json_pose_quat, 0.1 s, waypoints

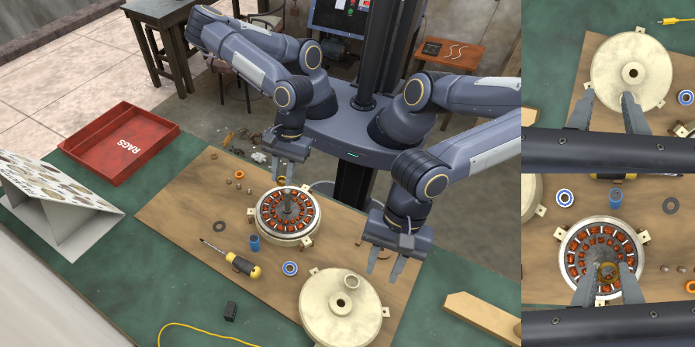R 460 -25 1039, 29 3 -96, 12 -99 1, 26. L 569 274 1046, 34 5 -94, 15 -99 0, 33. Base. Camera 916 270 1673, -52 -41 -75, -56 83 -7
{"right": {"position": [0.460, -0.025, 1.039], "rotation": [0.005, -0.987, -0.061, -0.148], "gripper": 0.026}, "left": {"position": [0.569, 0.274, 1.046], "rotation": [0.012, -0.982, -0.072, -0.176], "gripper": 0.033}, "base": [0.000, 0.000, 0.000]}

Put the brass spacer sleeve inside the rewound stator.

{"right": {"position": [0.462, -0.007, 1.027], "rotation": [0.011, -0.987, -0.064, -0.150], "gripper": 0.000}, "base": [0.000, -0.001, -0.001]}
